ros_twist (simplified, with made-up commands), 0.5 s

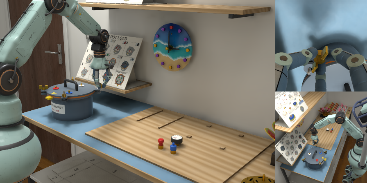R 542 76 181, -1 0 -100, -85 53 1, 12, tips 0 -15 147, 9 7 146, -14 7 147. Base. Camera -556 -1195 658, 70 65 -29, 68 -74 0

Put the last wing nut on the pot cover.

twist: {linear: {x: 0.050, y: 0.096, z: 0.016}, angular: {x: 0.00, y: 0.00, z: 0.61}}
gripper: {position: 0.000}
thumb: {thumb_x: 0.000, thumb_y: 0.000, thumb_z: 0.000}
index: {index_x: 0.000, index_y: 0.000, index_z: 0.000}
middle: {middle_x: 0.000, middle_y: 0.000, middle_z: 0.000}
cmd_vel: {linear: {x: 0.000, y: 0.000}, angular: {z: 0.000}}
